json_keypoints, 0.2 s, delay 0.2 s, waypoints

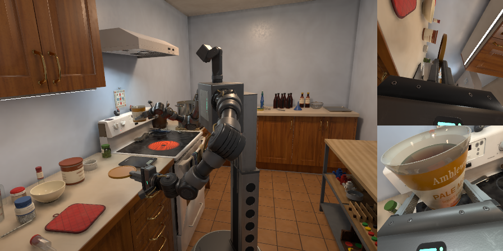R 541 -568 1162, 72 -57 -39, -62 -78 0, 106. L 542 355 1074, 74 -67 -1, 1 0 100, 8. Base. Camera 425 1300 1495, -14 -96 -22, -99 16 -4
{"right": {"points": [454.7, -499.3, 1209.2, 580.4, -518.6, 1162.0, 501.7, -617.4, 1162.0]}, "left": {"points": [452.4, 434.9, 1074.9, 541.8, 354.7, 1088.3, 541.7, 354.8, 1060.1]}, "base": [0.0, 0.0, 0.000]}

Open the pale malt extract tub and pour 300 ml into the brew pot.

{"right": {"points": [403.8, -598.9, 1214.0, 517.8, -651.8, 1169.0, 425.1, -722.7, 1169.1]}, "left": {"points": [451.6, 434.6, 1074.3, 541.2, 354.7, 1084.3, 541.1, 354.7, 1064.3]}, "base": [0.0, 0.0, 0.001]}
